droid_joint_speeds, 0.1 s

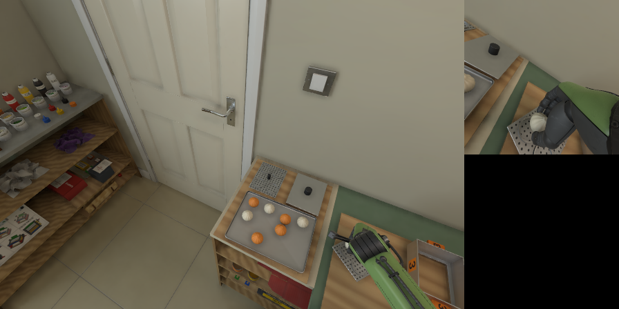R joints -17 36 98 -61 61, 363 -438 64, -5 -5 -100, 70 -71 0, 34, tips 14 23 124, 23 72 125, 6 73 125, -10 41 61. Torso joints 868. Base. Camera 129 -9 822, 67 -8 -74, -11 -99 0

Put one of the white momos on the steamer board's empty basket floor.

[0.03, -0.09, -0.25, 0.33, -0.23, 0.80, 0.000, 0.000, 0.000, 0.000, 0.000, 0.000, 0.000, 0.000, 0.000, 0.000, 0.000, 0.000, 0.000, 0.000, 0.000, 0.00]
